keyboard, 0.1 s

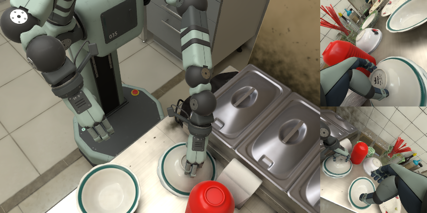R -130 582 369, 12 97 20, 53 11 -84, 50, tips 13 8 105, 18 71 106, 3 71 105, -10 72 102. L 93 811 373, -4 100 4, 7 -4 100, 56, tips 13 -4 104, 20 -71 106, 5 -74 106, -8 -34 55. Camera 884, 1 82 58, 100 -1 0

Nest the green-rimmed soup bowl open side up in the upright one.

L> x17 thumb 0 -9 -3 index 0 5 -1 middle 0 4 -1
